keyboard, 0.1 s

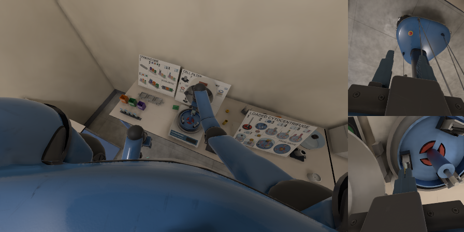R 161 780 483, 1 100 -1, -39 -1 -92, 0. L -176 734 182, 0 100 0, 99 0 -14, 44. Base. Camera 954, 0 88 47, 100 0 0

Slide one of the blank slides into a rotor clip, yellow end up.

R> f3 x1
